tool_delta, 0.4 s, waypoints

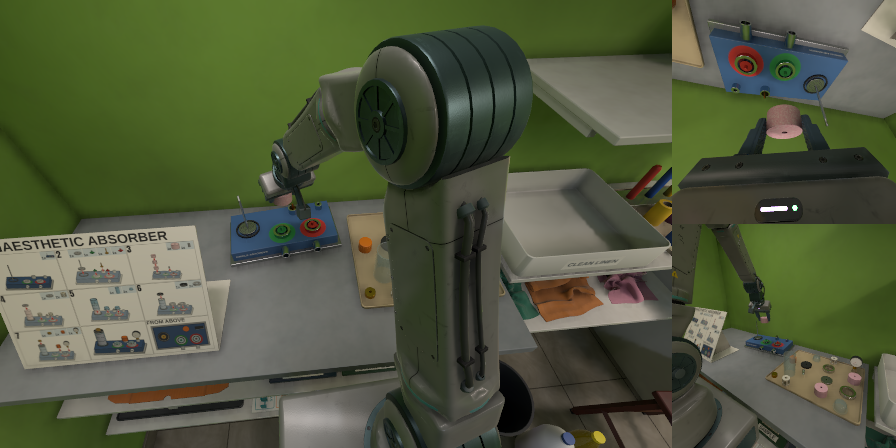R -131 503 567, -27 83 48, -87 0 -49, 49. Base. Camera 723, 0 73 68, 100 0 0

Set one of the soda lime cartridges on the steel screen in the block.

R433589552506500510490 B500500500
